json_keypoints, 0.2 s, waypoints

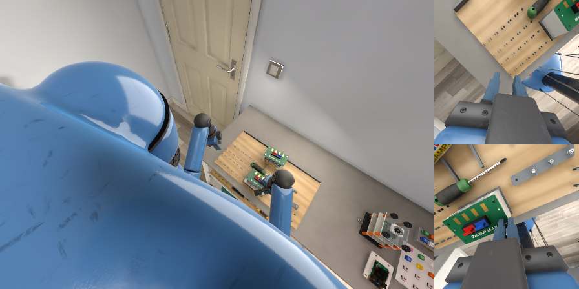R 361 -49 95, 0 0 -100, -26 -96 0, 7. L 377 293 155, 20 -26 -95, -78 -62 0, 30. Base. Camera 79 43 874, 36 32 -88, 66 -75 0
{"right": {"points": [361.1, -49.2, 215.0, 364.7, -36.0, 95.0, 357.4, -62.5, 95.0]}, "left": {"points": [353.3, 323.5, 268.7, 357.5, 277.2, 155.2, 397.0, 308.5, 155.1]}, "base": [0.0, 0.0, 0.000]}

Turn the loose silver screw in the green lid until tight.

{"right": {"points": [361.4, -49.1, 215.9, 368.4, -42.0, 95.9, 354.2, -56.2, 95.9]}, "left": {"points": [353.1, 323.6, 268.7, 357.3, 277.2, 155.2, 396.9, 308.5, 155.2]}, "base": [0.0, -0.1, 0.000]}
